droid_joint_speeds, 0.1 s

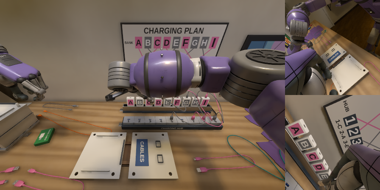R joints 133 10 -98 93 51 -106 67, 582 -40 173, 9 -57 -82, 99 0 10, 0, tips 14 38 125, 16 55 126, 6 45 63, -10 43 56. L joints 123 66 -63 79 124 -110 -70, 459 341 252, 0 0 -100, 15 99 0, 15, tips 17 -26 106, 17 -68 108, 6 -43 74, -10 -40 66. Torso joints 339. Base. Head 0 33. Camera 200 1 440, 84 0 -54, 0 -100 0

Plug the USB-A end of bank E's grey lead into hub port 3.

[-0.17, -0.10, -0.20, -0.08, -0.09, 0.08, 0.21, 1.00, 0.000, 0.000, 0.000, 0.000, 0.000, 0.000, 0.000, 0.000, 0.000, 0.000, 0.000, 0.000, 0.02, 0.00, 0.01, -0.03, 0.00, -0.03, -0.01, 0.85, 0.000, 0.000, 0.000, 0.000, 0.000, 0.000, 0.000, 0.000, 0.000, 0.000, 0.000, 0.000, -0.010, 0.000, 0.000, 0.00, 0.00, 0.00]
